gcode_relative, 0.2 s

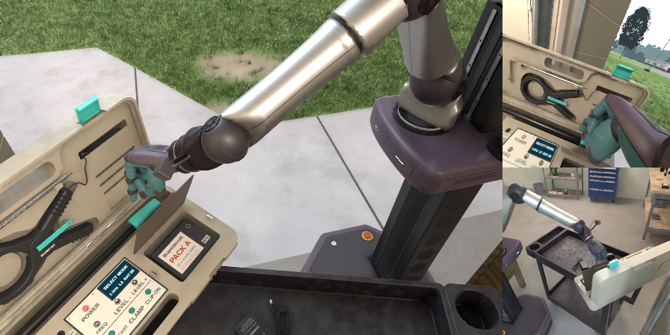R 739 111 1111, 42 7 -90, 64 -73 24, 0, tips 21 44 81, 18 48 125, 6 43 75, -10 40 66, -22 39 60. Camera 639 614 1667, -17 -67 -72, -97 24 0

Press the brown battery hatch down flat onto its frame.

G91 G1 X0.2 Y-2.8 Z-16.7
